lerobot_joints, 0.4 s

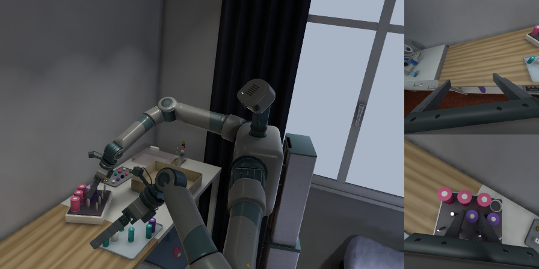R joints 96 20 -124 80 78 -44 -119, 788 -120 98, 41 7 -91, 16 -99 -1, 42. L joints -6 76 39 141 -109 94 29, 469 491 370, 67 11 -73, -8 -97 -22, 128. Torso joints 734. Base. Camera 139 1345 1059, 9 -93 -36, -99 -14 10
{"right_j1.pos": 96.4, "right_j2.pos": 20.2, "right_j3.pos": -124.3, "right_j4.pos": 80.1, "right_j5.pos": 77.8, "right_j6.pos": -44.3, "right_j7.pos": -118.7, "right_grip.pos": 33, "left_j1.pos": -6.4, "left_j2.pos": 75.6, "left_j3.pos": 38.6, "left_j4.pos": 141.3, "left_j5.pos": -109.4, "left_j6.pos": 94.4, "left_j7.pos": 28.9, "left_grip.pos": 100, "t1.pos": 734.4, "forward.pos": 0.0, "left.pos": 0.0, "turn_left.pos": 0.0}

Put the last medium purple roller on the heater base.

{"right_j1.pos": 99.7, "right_j2.pos": 21.6, "right_j3.pos": -122.7, "right_j4.pos": 82.2, "right_j5.pos": 80.9, "right_j6.pos": -46.7, "right_j7.pos": -122.2, "right_grip.pos": 33, "left_j1.pos": -6.4, "left_j2.pos": 75.5, "left_j3.pos": 38.7, "left_j4.pos": 141.4, "left_j5.pos": -109.4, "left_j6.pos": 94.5, "left_j7.pos": 28.9, "left_grip.pos": 100, "t1.pos": 734.5, "forward.pos": 0.0, "left.pos": -0.1, "turn_left.pos": 0.0}
